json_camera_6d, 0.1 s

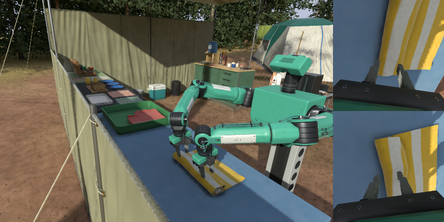R 89 223 1091, 16 88 44, 85 -35 40, 41. L 188 283 934, 17 88 44, 85 -36 39, 41. Base. Camera 670, 3 -94 -34
{"right": {"position": [0.089, 0.223, 1.091], "rotation": [-0.507, -0.304, 0.806, 0.846, -0.353, 0.399], "gripper": 0.041}, "left": {"position": [0.188, 0.283, 0.934], "rotation": [-0.506, -0.308, 0.806, 0.845, -0.363, 0.392], "gripper": 0.041}, "base": [0.000, 0.000, 0.000]}

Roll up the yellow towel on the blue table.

{"right": {"position": [0.088, 0.228, 1.093], "rotation": [-0.508, -0.304, 0.806, 0.846, -0.354, 0.399], "gripper": 0.041}, "left": {"position": [0.188, 0.288, 0.935], "rotation": [-0.507, -0.307, 0.806, 0.845, -0.362, 0.394], "gripper": 0.041}, "base": [0.000, 0.000, 0.000]}
